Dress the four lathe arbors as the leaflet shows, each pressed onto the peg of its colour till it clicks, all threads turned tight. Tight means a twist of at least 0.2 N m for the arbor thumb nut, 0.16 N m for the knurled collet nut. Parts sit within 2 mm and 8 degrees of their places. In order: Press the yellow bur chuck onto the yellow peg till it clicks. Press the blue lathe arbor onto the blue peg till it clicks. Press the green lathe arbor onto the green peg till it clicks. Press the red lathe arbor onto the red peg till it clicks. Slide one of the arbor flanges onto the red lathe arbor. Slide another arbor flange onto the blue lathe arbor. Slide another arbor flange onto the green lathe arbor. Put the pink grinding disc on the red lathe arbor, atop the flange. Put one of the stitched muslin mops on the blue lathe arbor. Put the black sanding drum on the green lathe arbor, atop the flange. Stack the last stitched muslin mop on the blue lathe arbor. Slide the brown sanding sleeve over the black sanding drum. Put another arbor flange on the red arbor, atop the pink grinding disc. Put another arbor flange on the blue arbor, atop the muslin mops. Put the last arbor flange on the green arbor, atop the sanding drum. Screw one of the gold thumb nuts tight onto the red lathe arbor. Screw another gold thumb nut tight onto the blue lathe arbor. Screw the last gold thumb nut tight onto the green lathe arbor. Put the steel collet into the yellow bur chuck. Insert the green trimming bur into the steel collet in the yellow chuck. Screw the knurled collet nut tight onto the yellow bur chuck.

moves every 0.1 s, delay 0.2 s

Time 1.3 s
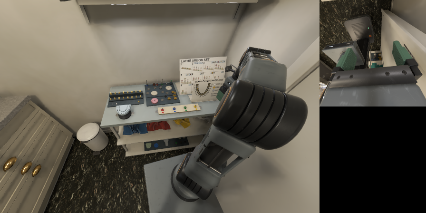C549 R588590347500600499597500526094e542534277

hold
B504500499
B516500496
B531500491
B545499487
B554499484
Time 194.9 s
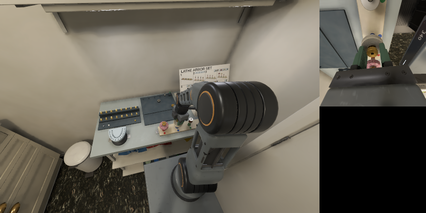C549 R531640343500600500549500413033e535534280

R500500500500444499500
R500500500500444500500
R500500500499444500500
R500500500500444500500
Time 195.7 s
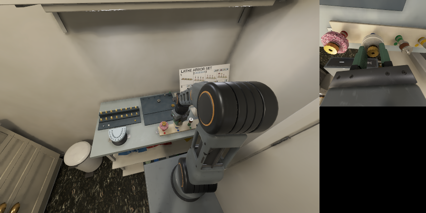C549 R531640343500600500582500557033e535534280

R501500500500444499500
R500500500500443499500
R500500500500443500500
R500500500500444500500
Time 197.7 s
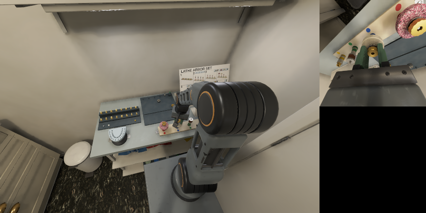C549 R531640343501600500404501528025e535534280

R501501500500556500500
R501501500500557500500
R501501500500557500500
R501501500500556500500
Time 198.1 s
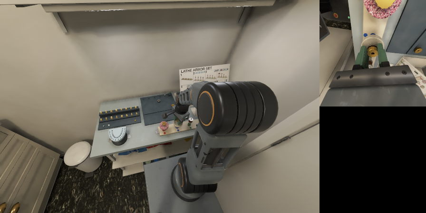C549 R531640343501600500454500589025e535534280

R501501499500556500500
R501501499500557500500
R501501499500557500500
R501501499500557500500
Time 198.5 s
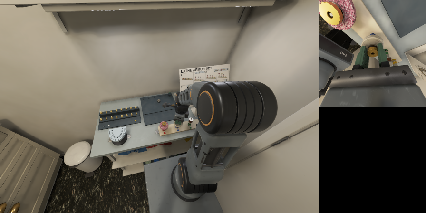C549 R531640344501600500535500594025e535534281

R501501499500557500500
R501501499500557500500
R501501499500557500500
R500501499500557500500
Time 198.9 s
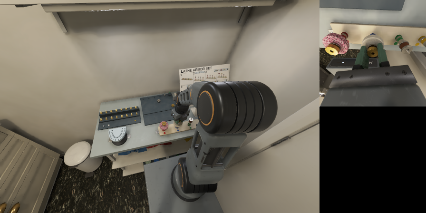C549 R531640344500600500589500546025e535534281

R500501499500557500500
R500501499500556500500
R500501499500556500500
R500501499500557500500
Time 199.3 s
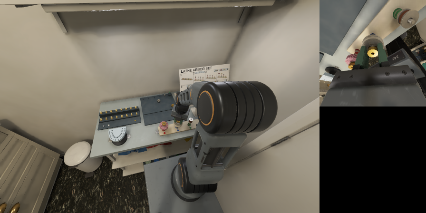C549 R531640344500600500589500455025e535534281

R500501499500557500500
R500501499500557500500
R500501499500557500500
R500501499500557500500
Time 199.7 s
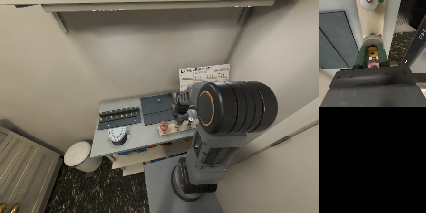C549 R531640344500600500536500407025e535534280

R500501499500557500500
R500501500500557500500
R500501500500557500500
R500501500500553500510
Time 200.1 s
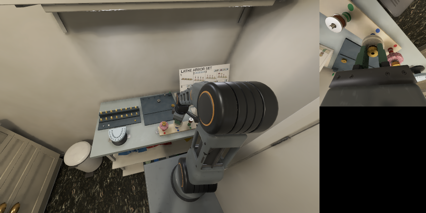C549 R531640343501600500446500416025e535534280

R500501500500533500508
R500501500500512500500
hold
hold
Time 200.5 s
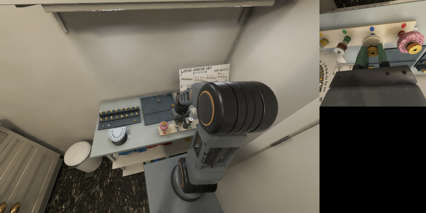C549 R531640343501600500404501471029e535534281

hold
hold
hold
R500500500500477500500
R500500500500454500500
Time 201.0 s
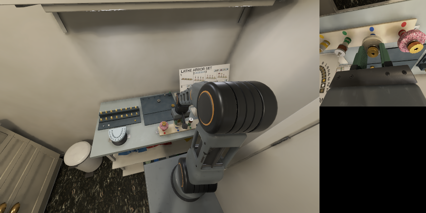C549 R531640343501600500404501472033e535534281

R500500500500444500500
R500500500500443500500
R500499500500443500500
R500499500500444500500
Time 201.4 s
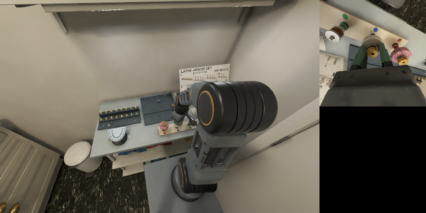C549 R531640343501600500440500420033e535534281

R500500500500444500500
R500500500500443500500
R500500500500443500500
R500500500500443500500
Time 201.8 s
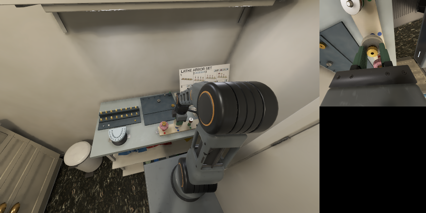C549 R531640343500600500519500402033e535534280

R500500500500444500500
R500500500500444500500
R500500500500443499500
R500500500500443499500
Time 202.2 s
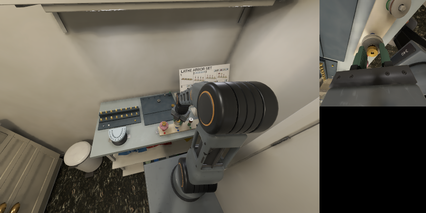C549 R531640343500600500585500448033e535534280

R500500500500444500500
R500500500500444500500
R500500500500443500500
R500500500500443500500
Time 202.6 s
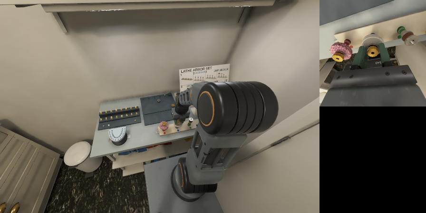C549 R531640343500600500596500529033e535534280

R501499500500444500500
R500499500500443499500
R500500501500443499500
R500500501500444500500
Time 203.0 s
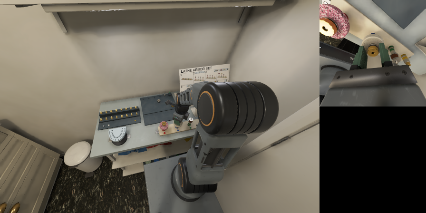C549 R531640343500600500543500590033e535534280

R500500500500444500500
R500500499500443500500
R500500500500443500500
R500500500500444500500
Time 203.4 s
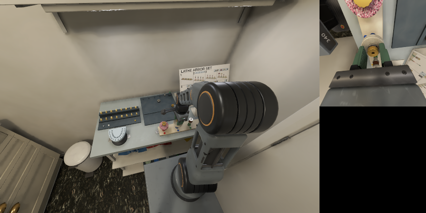C549 R531640343500600500462500592033e535534280

R500500500500444500500
R500500500500447500500
R500500500500466500500
hold
